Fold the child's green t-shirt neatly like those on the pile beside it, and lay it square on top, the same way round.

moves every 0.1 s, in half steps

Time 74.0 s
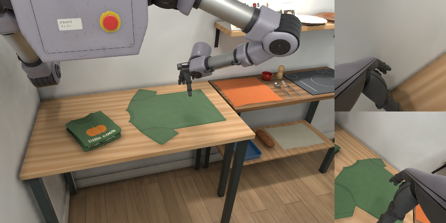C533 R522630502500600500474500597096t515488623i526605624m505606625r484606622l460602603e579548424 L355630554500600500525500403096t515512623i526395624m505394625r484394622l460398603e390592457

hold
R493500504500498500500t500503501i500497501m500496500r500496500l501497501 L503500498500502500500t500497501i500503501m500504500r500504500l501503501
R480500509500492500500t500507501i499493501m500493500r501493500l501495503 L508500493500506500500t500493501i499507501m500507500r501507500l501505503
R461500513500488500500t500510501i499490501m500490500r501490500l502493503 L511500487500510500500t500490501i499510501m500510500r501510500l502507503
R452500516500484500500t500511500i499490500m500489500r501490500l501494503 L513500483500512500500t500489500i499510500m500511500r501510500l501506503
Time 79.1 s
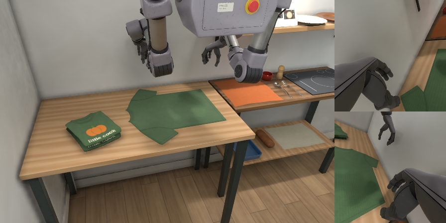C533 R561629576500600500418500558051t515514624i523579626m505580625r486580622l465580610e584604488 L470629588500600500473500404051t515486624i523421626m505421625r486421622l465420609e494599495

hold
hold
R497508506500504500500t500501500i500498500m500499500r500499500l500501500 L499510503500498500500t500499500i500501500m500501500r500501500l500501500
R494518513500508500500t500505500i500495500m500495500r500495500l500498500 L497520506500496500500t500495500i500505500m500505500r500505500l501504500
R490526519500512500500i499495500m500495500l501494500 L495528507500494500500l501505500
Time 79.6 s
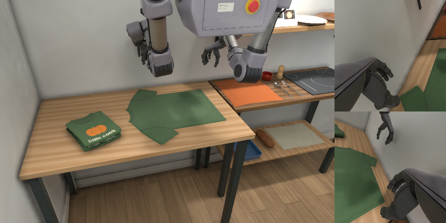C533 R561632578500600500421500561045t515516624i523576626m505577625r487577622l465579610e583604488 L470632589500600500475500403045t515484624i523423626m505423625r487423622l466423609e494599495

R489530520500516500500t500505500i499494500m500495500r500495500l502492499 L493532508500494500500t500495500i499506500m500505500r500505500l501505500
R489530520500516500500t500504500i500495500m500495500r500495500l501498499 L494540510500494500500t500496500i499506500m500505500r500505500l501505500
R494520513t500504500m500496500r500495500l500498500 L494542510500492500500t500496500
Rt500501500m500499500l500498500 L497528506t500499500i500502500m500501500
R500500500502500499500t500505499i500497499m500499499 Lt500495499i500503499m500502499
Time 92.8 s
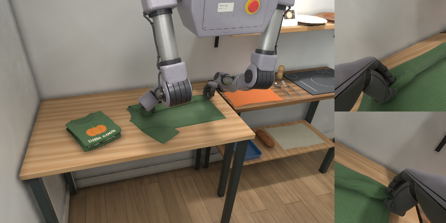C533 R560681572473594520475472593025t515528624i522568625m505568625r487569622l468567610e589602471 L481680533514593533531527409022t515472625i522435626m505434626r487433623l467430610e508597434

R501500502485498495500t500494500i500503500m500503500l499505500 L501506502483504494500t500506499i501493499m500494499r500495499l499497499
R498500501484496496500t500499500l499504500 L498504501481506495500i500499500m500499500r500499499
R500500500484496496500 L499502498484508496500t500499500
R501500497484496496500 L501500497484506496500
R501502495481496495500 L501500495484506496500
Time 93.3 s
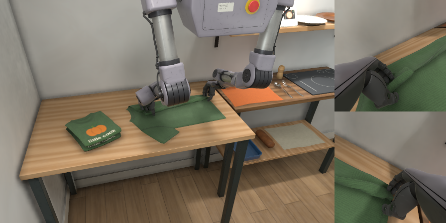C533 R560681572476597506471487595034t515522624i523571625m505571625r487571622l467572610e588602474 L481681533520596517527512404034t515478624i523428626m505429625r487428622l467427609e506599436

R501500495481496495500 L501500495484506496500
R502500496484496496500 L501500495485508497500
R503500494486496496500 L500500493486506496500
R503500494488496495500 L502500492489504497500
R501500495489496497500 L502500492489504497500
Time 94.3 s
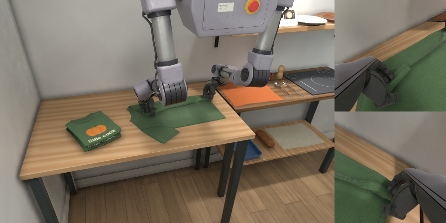C533 R561681569481597488467505594034t515522624i523571625m505571625r487571622l467572610e588603478 L482681530524597500520495402034t515478624i523429626m505429625r487428622l467427609e504600439

L501500497
R503500494 L503500494
R504498486 L505500488
R505498481 L507500480
R505498476 L507498475
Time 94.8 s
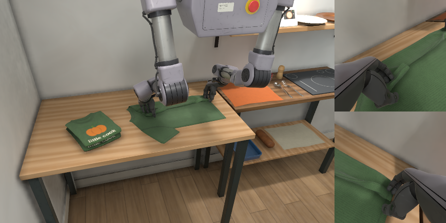C533 R562681567481597488467505594034t515522624i523571625m505571625r487571622l467572610e588603476 L483681527524597500520495402034t515478624i523429626m505429625r487428622l467427609e505599437

R507498475 L510498473
R508496470 L511496471
R509496467 L510496466
R508496465 L509496464
R507494468498498501500 L510496462
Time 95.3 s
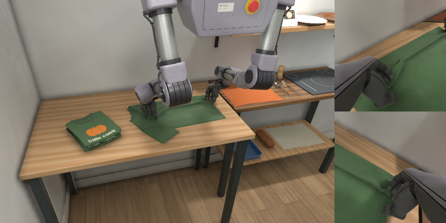C533 R564680559481597488467505594034t515522624i523571625m505571625r487571622l467572610e589601469 L485680520524597500520495402034t515478624i523429626m505429625r487428622l467427609e508596430

R508490470 L513494462
R509488472499496503500 L510492466500502500500
R507484473499492503500 L507488473499504498500
R508478477499490503500 L505482476501506497500
R505474481498492501500 L503476482501506497500
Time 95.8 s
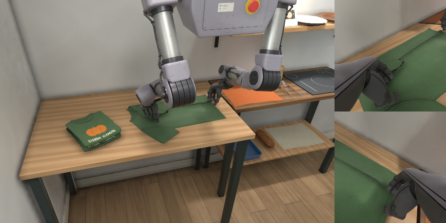C533 R566676552480597486462505592034t515522624i523571625m505571625r487571622l467572610e592599462 L488677512525597500518495402034t515478624i523429626m505429625r487428622l467427609e509592423

R504474484498494501500 L504472484501506497500
R504472484499494503500 L504470486501506497500
R504472486499494503500 L503470489501504497500
R504474491498494501500 L502472492499504498500
R501478495498494501500 L500474496499504498500
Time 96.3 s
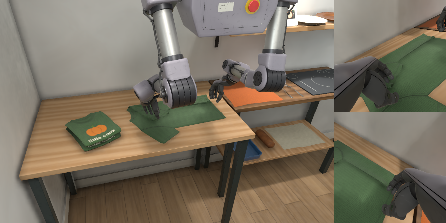C533 R567669548479597484457505590034t515522624i523571625m505571625r487571622l467572610e594598458 L489670508527596499513495401034t515478624i523429626m505429625r487428622l467427609e509589418

R502482496 L501480497
R501490497 L501488497
hold
hold
hold
R500498500 L501498502
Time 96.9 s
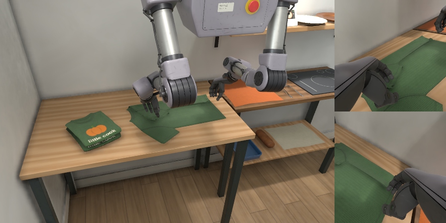C533 R567667547479596484456506589034t515522624i523571625m505571625r487571622l467572610e594597457 L489667507527596498512495401034t515478624i523429626m505429625r487428622l467427609e509588417

R500488500e502488499 L501488502e497490499
R500472500e502472499 L500472500e496472500
R500458500e502458499 L499458498e496458498
R500456500e502456499 L500456500e497456499
R500462500e503458501 L500462500e497460502
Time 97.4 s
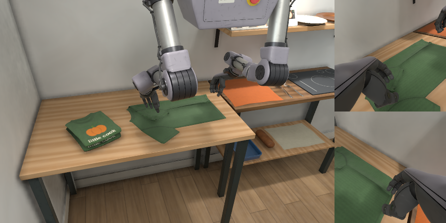C533 R567659547479596484455505589034t515522624i523571625m505571625r487571622l467572610e594590457 L489659508528596498512495401034t515478624i523429626m505429625r487428622l467427609e509581417

R500478500e503474501 L500480500e497476502
L500492500
R500500500
hold
hold
L500500500 B498500500
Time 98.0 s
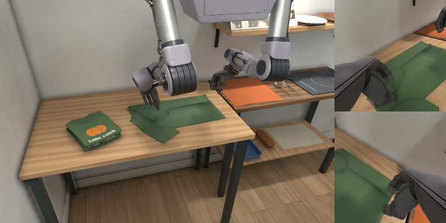C533 R567657547479596484456506589034t515522624i523571625m505571625r487571622l467572610e594587457 L489656508527596498512495401034t515478624i523429626m505429625r487428622l467427609e509578417

B489500500
B474499500
B458499499
B450498499
B451498499
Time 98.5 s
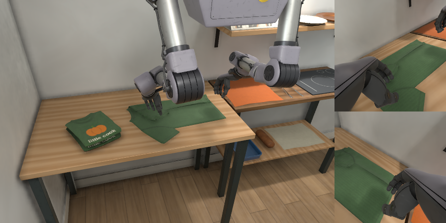C533 R571656533479596484456506589034t515522624i523571625m505571625r487571622l467572610e598587443 L493656494527596498512495401034t515478624i523429626m505429625r487428622l467427609e513578403

B463498499
B480499500
hold
hold
hold
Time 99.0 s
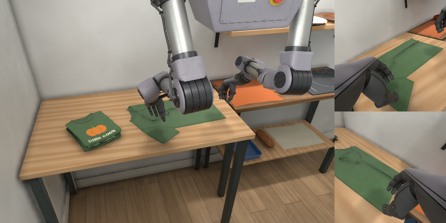C533 R574656524479597484456505590034t515522624i523571625m505571625r487571622l467572610e601587433 L496656484527596498512495401034t515478624i523429626m505429625r487428622l467427609e516578393

hold
hold
hold
R500504500t500502500i500498500m500499500r500497500l500498500 L500504500t500498500i500502500m500501500r500502500l500502500
R501508502502502499500t500501500i500501500m500501500r500496500l501496500 L502508499t500497500i500503500
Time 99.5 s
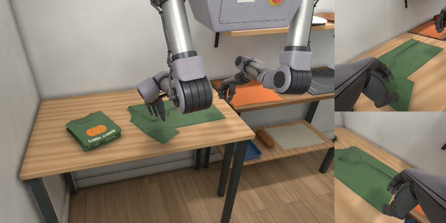C533 R574657524479596484456506589034t515522624i523571625m505571625r487571622l467572610e601587434 L496657484527596498512495401034t515477624i523429626m505429625r487429622l467428609e516578394

R500512504t501508499i500497500m500499500 L502512499501498502500t500500501i500501500m500501500l500501500
R499516505503502498500t500501500i500499500l500499500 L503516498t500500501l500501500
R499522505503502498500t500502500i500497500m500496500l500499500 L504524495501498502500
R499526505505504497500t500508498i500496499m500498499 L502528496502498503500t500499500
R500532504505504497500t500499500i500499500m500500501 L503532498502496503500
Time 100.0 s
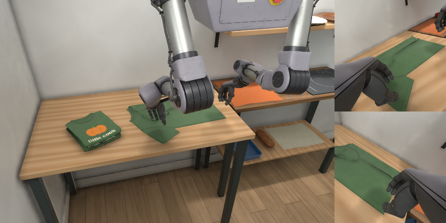C533 R574662525481597487458504591026t515527624i522568625m505568625r487567622l467568610e600587434 L496662483526597500514496401031t515476625i523430626m505430625r487430622l467429609e517578395

R501534506506506499500t500499500m500501500 L503534498504496502500
R500538507508506498500t501506499i500497500m500498500 L505536497504496502500
R499540505507506496500t500498501i500500501m500499500 L504538495502496503500
R498540504507504496500t500501500i500499500 L505540497502496503500
R499536503507504496500t499495501i500502500m500500501 L503538498502496503500
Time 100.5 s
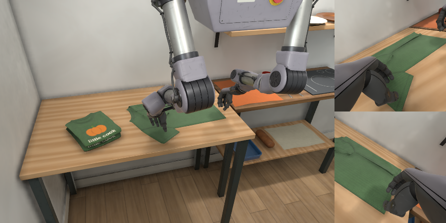C533 R574671527483598493462499593024t515529624i522567625m505568625r487567622l468568610e599588437 L497671483523597503517499402031t515476625i523430626m505430625r487430622l467429609e518580397

R499538503507506496500i500501500 L503538498503496505500
R498536501505506497500m500499500 L503536498504496507500
R498534501505504497500 L503534498502496508500
R498530501502502496500 L504530500502496508500
R500524500502502496500 L503524501502498508500
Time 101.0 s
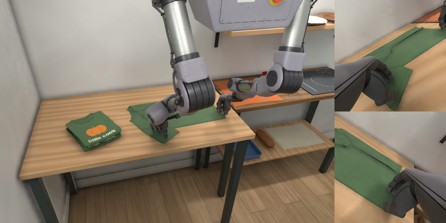C533 R574680528485599498465496594026t515526624i522568625m505567625r487567622l468568610e597589440 L498680483518598506521502402031t515476625i523430626m505430625r487430622l467429609e519581401

R500520500 L502520499503498505500
R500516500501500497500 L502516499502498503500
R501512502 L502512499
hold
L502504499501500502500
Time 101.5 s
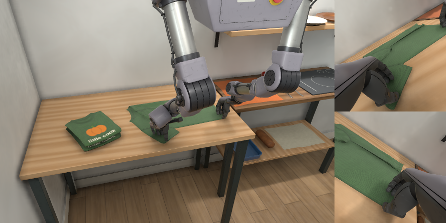C533 R574684528487599499466496594025t515526624i522567625m505566624r487567622l468568610e597589441 L498683483515599507522504403031t516477625i523430626m505430625r487430622l467429609e520582402

R501504497m500502501
L502506499500500500500t499500499
Rt500500501
Rm500503502
Rt500501500i500498500m500501501r500497500l501497500 Lt499499500i500503500m500502500r500502500l500502500
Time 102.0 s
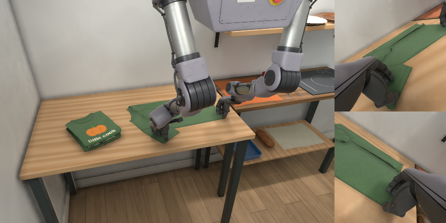C533 R574683528487599499466496594025t515526625i522567625m505566625r487567622l468568610e597589441 L498683483514599507522504403032t515477624i523430626m505430625r487430622l467429609e520582402

R500504500t500504500i500495500m500496501r501494500l501494500 L500504500t500497500i499506499m500505500r500505500l501505500
Rt500506500 L501504502i499506500
R500506500i499494500m500496500r501494500l501494500 L500504504t500496500i499505500m500505500r500505500l501505500
R500506500t500505500i499494500m500495500r501494500l501494500 L500504504i500504500m500505500r500505500l501505500
Rt500505500i499494500r501494500l501494500 L500504504t499497501i499506500r500505500l501505500
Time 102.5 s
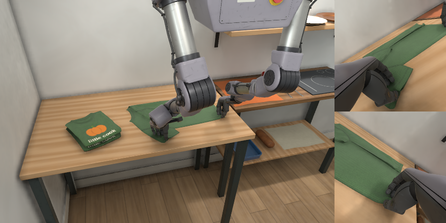C533 R573683529487599500466496594012t515533625i522560626m505560625r488558622l469559610e596590442 L498683484514599508522504403021t516474624i522438625m505437625r488437622l469437609e520582403

R500506500t500505500i499494500m500496501r501494499l501494500 Lt499497500m500504500r500505500l501505500
R500506500t500506500i499494500m500496501r501494499l501494500 L499506503t499496500i500505500m500504500r500505500l501505500
R500506500t500506500i499494500m500496501r501494500l501493499 L500506504t499494500i499506500m500505500r500505500l501505500
R500506500t500506499i499493499m500496500l501494499 L500506504i499506500m500504500r500505500l501505500
Rt500507499i499493498m500496500r500495500 L502506503t500495500i499506499m500504500r500505500l501505500
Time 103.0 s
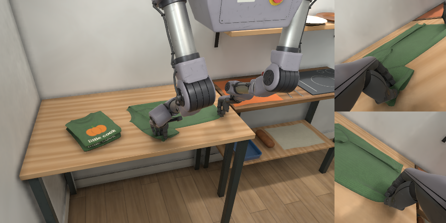C533 R573683530487599500466496594001t515538625i521552626m505554625r489550622l471549609e596590443 L498683485514599508522504403009t515469625i521446626m505443625r489445622l470445609e520583404

R501506497t500507499m500496500 L501506502t500494500i499507499m500504500r500505500l501505500
Rt500504499m500496500 Lt500494500m500504501r501506500l501505500
Rt501515495i499491497m500498499 Lt500494500i500504499m500504500r501506500l501505500
Rt503527489i499485494m500495497 Lt500493499m500504500
Rt504536483i498480491m500493496 Lt500497499m500505500
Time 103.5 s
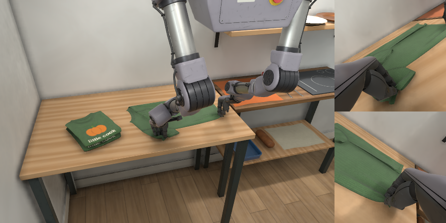C533 R573683530487599499466496594000t515538625i521551626m505552625r489547622l472549609e596590443 L498683486514599508522504403000t515465625i521451625m505449625r489452622l472451610e520583404

L502506496
Lt500490497i500505498m500500499
Lt502477493i499511496m500502498
Lt503467486i499516492m500505496
Lt504465484i499518491
Lm500506497
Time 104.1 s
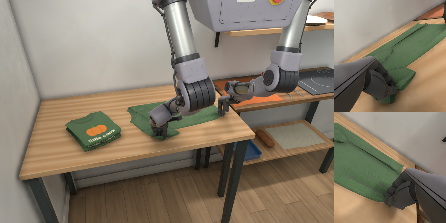C533 R573683530487599499466496594000t514539625i521551626m505553625r489547622l472549609e596590443 L498683486514599508522504403000t515463625i521450626m505451624r489453622l472452609e520583404

R501504497 L501504497
R501500497 L501496497
R501498497 L499488498499502498500
R501494497498502501500 L498480501
R500492500 L498476504499502498500
R499492503497500499500 L499474505499504498500
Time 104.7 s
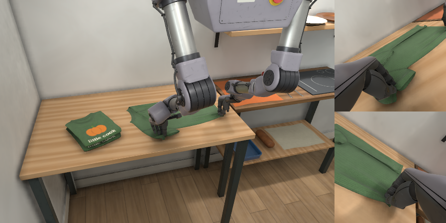C533 R573682530487599499467497594000t513541625i521550626m505554626r489547622l472549609e596590442 L497680486515599507521504402000t515463625i521449626m505451624r489453622l472452609e520582402

R500492504 L496474509499504498500
R499490505498500501500 L494470513498504497500
R499490505497500502500 L495470515498504497500
R499490505 L492468518496504498500
R499488510498500501500 L492468523496504498500
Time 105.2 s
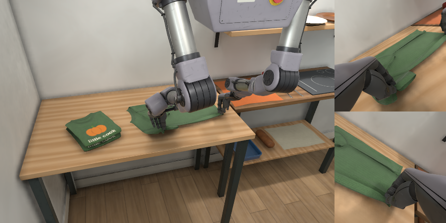C533 R573680531486599496466499594000t513541625i521550626m505554626r489547622l472549609e596590442 L496672489517598504517501402000t515463625i521449626m505451624r489453622l472452609e520582402

R499488510498500501500 L489468529498506497500
R497490511496500500500 L490472531
R495492512 L488474535499504498500
R497492515498500501500 L489476537498504497500
R498494513498500501500 L487480538498506497500
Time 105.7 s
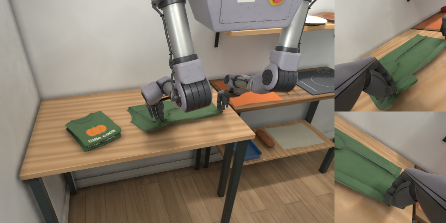C533 R572677534486599494466501594000t513541625i521550626m505554626r489547622l472549609e596590444 L494665497520598502513499401000t515463625i521449626m505451624r489453622l472452609e517584406

R497494511497500502500 L489484537
R497496511 L489488537499504498500
R498496513498500501500 L490490531496504498500
R497498511 L490492531
R497498511497500499500 L491494528499502498500
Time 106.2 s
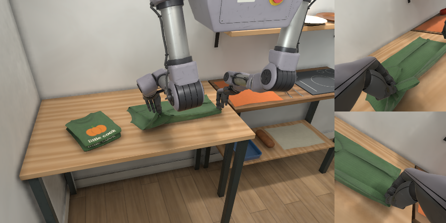C533 R571676537485599492466502594000t513541625i521550626m505554626r489547622l472549609e596591447 L491662506522598499510497401000t515463625i521449626m505451624r489453622l472452609e513588413

R500500507 L492498523499502498500
R499500505 L492498518
L499500510500502500500
L500500504500502500500
hold
